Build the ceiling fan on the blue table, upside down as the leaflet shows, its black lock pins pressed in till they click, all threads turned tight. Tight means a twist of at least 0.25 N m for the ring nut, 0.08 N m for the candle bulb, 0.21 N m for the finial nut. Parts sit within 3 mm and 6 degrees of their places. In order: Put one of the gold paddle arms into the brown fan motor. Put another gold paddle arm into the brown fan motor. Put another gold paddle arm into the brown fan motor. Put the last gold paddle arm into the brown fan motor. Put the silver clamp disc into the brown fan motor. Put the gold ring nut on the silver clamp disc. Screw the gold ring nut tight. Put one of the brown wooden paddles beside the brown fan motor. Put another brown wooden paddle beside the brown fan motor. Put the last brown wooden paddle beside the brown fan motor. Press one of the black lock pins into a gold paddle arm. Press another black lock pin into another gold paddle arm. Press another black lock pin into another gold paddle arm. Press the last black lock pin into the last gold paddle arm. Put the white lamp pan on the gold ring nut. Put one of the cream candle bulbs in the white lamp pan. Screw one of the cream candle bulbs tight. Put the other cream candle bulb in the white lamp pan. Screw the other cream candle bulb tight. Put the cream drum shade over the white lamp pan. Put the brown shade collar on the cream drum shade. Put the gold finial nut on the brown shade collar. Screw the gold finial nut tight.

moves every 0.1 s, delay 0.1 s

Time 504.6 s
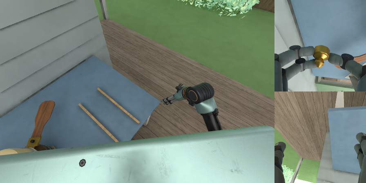C561 R556646330485587547429523433126t500425646i512574647m488574647e591624233 L308625306466592483569512429018t500521630i512483631m488490629e372583250

B462449563
B461448564
B461448564
B464451559
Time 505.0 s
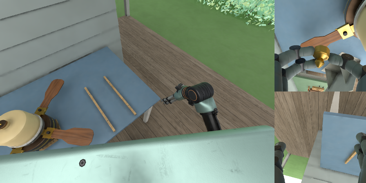C560 R556646330485587547429523434126t500425646i512574647m488574647e590625234 L308625306466592483569512429018t500521630i512483631m488490629e372583251

B467457553
B471462548
B477470538
B482477529
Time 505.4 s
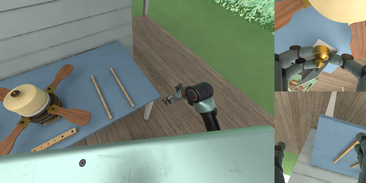C560 R555646331485587547429523434126t500425646i512574647m488574647e589625235 L307624307466592483569513429018t500521630i512483631m488490629e370583252

B488486518
B495494508
hold
hold
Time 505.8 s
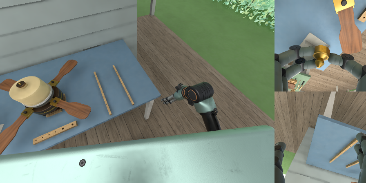C560 R555646331485587547429523433126t500425646i512574647m488574647e589625234 L307624306466592483569513429018t500521630i512483631m488490629e371583251

hold
hold
hold
hold
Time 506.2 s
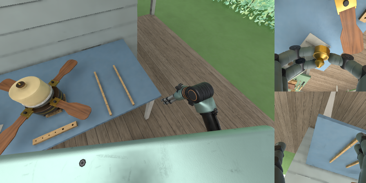C561 R556646330485587547429523433126t500425646i512574647m488574647e590625233 L307625306466592483569512429018t500521630i512483631m488490629e371583250

hold
hold
hold
L507494505501495500500
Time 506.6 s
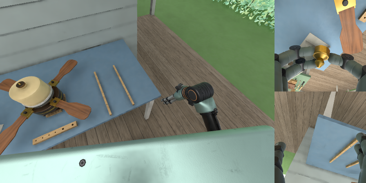C561 R556646330485587547429523433126t500425646i512574647m488574647e590625233 L307625306466592483569512429018t500521630i512483631m488490629e372583251

L515490512502489500500
L523488522502484499500
L528489529501481499500
L532492534500481500500
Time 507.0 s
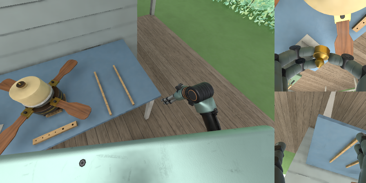C560 R556646330485587547429523433126t500425646i512574647m488574647e590625234 L316621315472593478583513446018t500521630i512483631m488490629e377584264

L534496536499483501500
L534498535497487502500
L530499530496491504500
L524500522497494505500
